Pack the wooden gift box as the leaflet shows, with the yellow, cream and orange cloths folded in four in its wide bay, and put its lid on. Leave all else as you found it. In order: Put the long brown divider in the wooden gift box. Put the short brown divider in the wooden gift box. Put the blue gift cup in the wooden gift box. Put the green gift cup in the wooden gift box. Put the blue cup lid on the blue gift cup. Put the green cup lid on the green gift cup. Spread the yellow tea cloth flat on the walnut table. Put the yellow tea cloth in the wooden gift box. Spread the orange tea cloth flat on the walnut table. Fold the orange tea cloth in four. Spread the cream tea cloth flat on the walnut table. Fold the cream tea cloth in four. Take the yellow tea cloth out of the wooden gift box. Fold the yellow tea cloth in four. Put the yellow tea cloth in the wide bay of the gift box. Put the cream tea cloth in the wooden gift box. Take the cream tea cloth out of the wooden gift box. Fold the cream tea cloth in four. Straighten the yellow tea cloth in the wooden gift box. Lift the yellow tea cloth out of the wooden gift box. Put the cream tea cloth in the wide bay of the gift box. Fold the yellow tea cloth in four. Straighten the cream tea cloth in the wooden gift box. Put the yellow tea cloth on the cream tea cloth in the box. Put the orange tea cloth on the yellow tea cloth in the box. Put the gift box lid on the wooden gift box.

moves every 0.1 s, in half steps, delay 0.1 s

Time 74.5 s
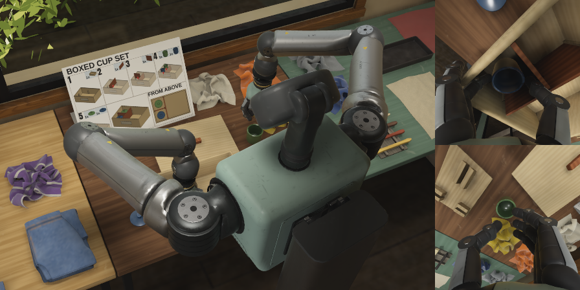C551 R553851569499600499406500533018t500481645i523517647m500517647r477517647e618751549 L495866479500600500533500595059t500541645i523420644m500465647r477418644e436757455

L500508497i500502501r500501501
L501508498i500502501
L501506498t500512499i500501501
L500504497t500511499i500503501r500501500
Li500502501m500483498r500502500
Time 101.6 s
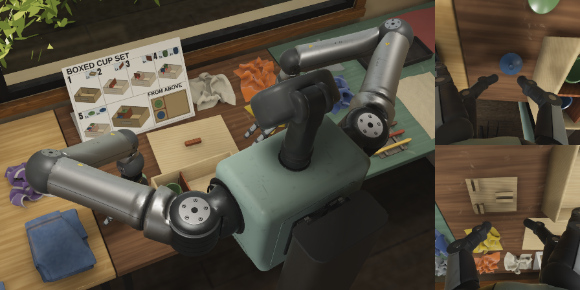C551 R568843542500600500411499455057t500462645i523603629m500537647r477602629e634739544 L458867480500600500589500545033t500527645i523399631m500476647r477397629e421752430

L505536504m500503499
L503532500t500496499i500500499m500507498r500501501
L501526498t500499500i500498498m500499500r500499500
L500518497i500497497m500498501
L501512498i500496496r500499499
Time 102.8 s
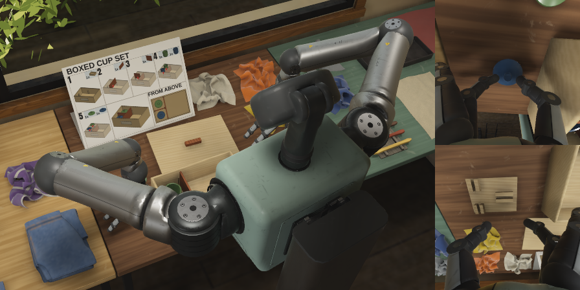C551 R568843542500600500411499455057t500462645i523603629m500537647r477602629e634739544 L459877481500600500589500545029t500525645i523400632m500478647r477398629e423759434

L500514497
L501512496
L501508496
hold
Lm500499501
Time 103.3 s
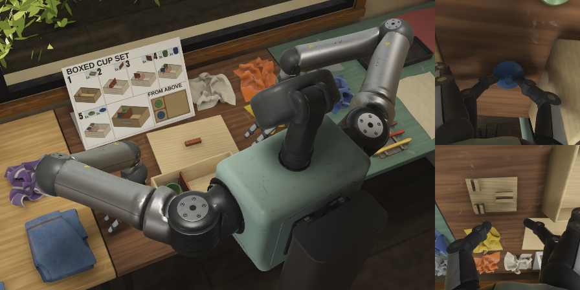C551 R568843542500600500411499455057t500462645i523603629m500537647r477602629e634739544 L459880481500600500589500545029t500525645i523400632m500478646r477398629e424761435

hold
Lt500499501i500497497m500500501
Lt500496501m500504501
Lt500496500
L500506497500500500500t500495500
Lt500494500m500505500
Lm500506500
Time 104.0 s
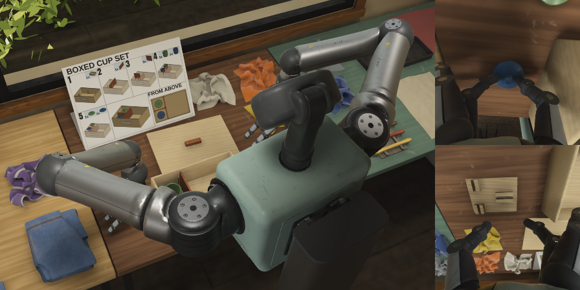C551 R568843542500600500411499455057t500462645i523603629m500537647r477602629e634739544 L459879481500600500589500545026t500522646i523401632m500478647r477398629e424761435

Lt500494500
Lt500493499m500507499
Lt500493499m500508499
Lt500493499
Lt500493499
Lt500493499m500507499
Lt500493499m500507499
Lt500498499
Lm500507499
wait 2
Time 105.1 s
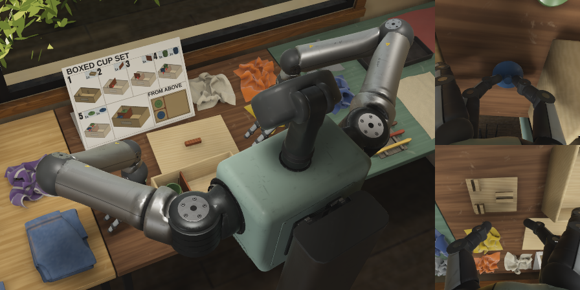C551 R568843542500600500411499455057t500462645i523603629m500537647r477602629e634739544 L459879482500600500589500545015t500518645i523401632m500484647r477398629e424761435

Lt500499500m500505500
Lm500505500
Lm500505500
Lm500505500
Lm500505500
Lm500506500
hold
Lm500506500
hold
Lm500506500
hold
Lm500506500
Lm500506500
Lm500507500
Lm500507499
Lt500495498m500504498
Lt500492497i500498498m500509496r500502502
Lt500490496i500502502m500512495r500505505
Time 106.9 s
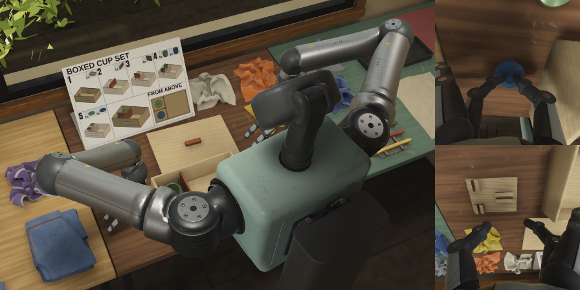C551 R568843542500600500411499455057t500462645i523603629m500537647r477602629e634739544 L459879481499600500589501545012t500519646i523401633m500489647r477398629e424760435

Li500505504r500506505
Li500506505r500506505
Li500506504r500506505
Li500505503r500507505
hold
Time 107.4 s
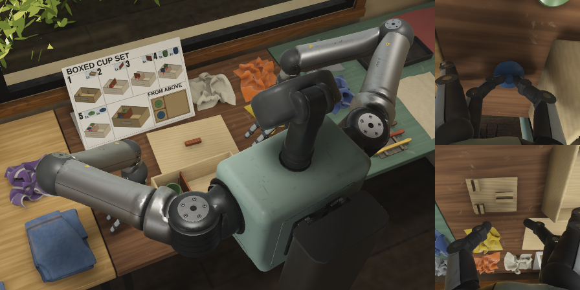C551 R568843542500600500411499455057t500462645i523603629m500537647r477602629e634739544 L459879482499600500589500545011t500518645i523411640m500490646r477406636e424760435

L501508496r500507504
L501504496i500497498r500507504
L501500496r500507504
L501494496r500507504
L501486496
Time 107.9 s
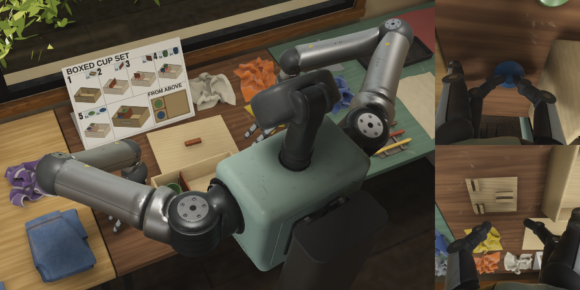C551 R568843542500600500411499455057t500462645i523603629m500537647r477602629e634739544 L459879481500600500589500545010t500518645i523414642m500490647r477416643e424760435

L502480497i500497498r500504502
L502480497
L501480498
Lr500502501
L500496497
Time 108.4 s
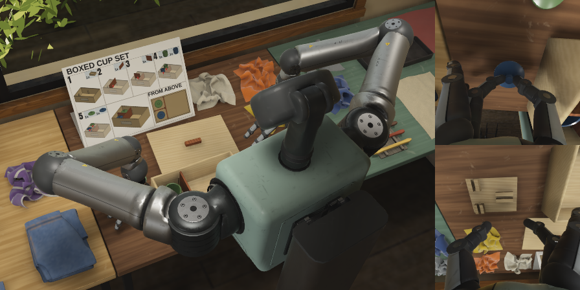C551 R568843542500600500411499455057t500462645i523603629m500537647r477602629e634739544 L459874481500600501589500545010t500518645i523414642m500490647r477420644e423758434

hold
hold
L501484498
L501468498
L500450500e497466498
L500438497
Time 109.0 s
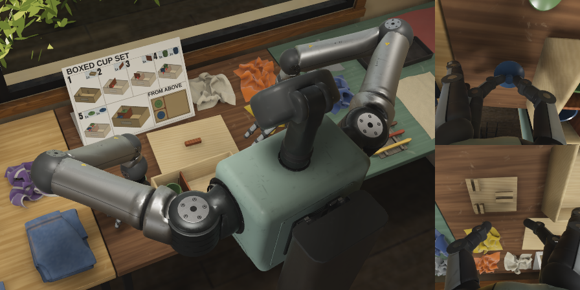C551 R568843542500600500411499455057t500462645i523603629m500537647r477602629e634739544 L459871481500600500589500545010t500518645i523414642m500490647r477421645e422756433

L501432498
L504434498
L512444497
L525458497
L544474496
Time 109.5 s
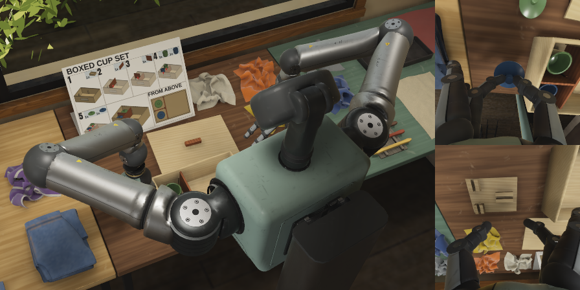C551 R568843542500600500411499455057t500462645i523603629m500537647r477602629e634739544 L460854481499600501589500545010t500518645i523414642m500490647r477421645e421745430

L558488495
L566496494
L569498493
L567498492e524500547
L566498494
